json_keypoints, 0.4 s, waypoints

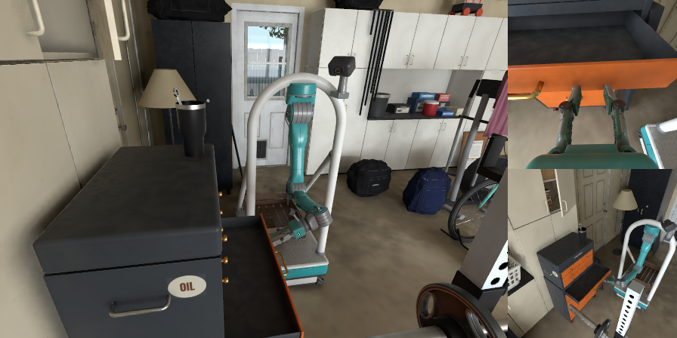R 772 -233 801, -1 -91 -42, -100 1 0, 38. Camera 1651 -492 1540, -90 17 -40, 17 98 2
{"arm": {"points": [772.9, -124.3, 851.1, 801.2, -233.4, 800.8, 743.1, -233.1, 800.8]}}

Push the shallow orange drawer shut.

{"arm": {"points": [772.8, -164.2, 851.9, 801.1, -273.3, 801.6, 743.0, -272.9, 801.6]}}
